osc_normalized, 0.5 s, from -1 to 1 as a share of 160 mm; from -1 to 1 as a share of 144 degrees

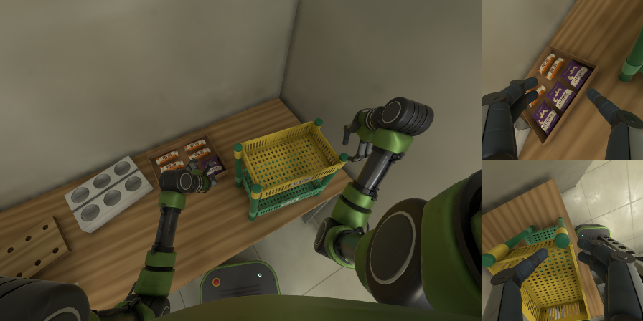R 438 -421 372, -3 -1 -100, -100 -5 4, 44, tips 0 -31 146, 12 30 146, -12 30 147. L 529 82 191, 74 -4 -67, -50 -71 -50, 74, tips 0 46 146, 12 -45 146, -12 -45 147. Base. Camera 99 -11 971, 50 -7 -86, -14 -99 0

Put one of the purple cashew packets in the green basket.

[0.003, 0.001, 0.015, 0.000, 0.000, 0.000, 0.30, 0.000, 0.000, 0.000, 0.000, 0.000, 0.000, 0.000, 0.000, 0.000, 0.232, 0.269, -0.273, -0.122, 0.103, 0.255, -0.18, 0.000, 0.000, 0.000, 0.000, 0.000, 0.000, 0.000, 0.000, 0.000, 0.000, 0.000, 0.000]
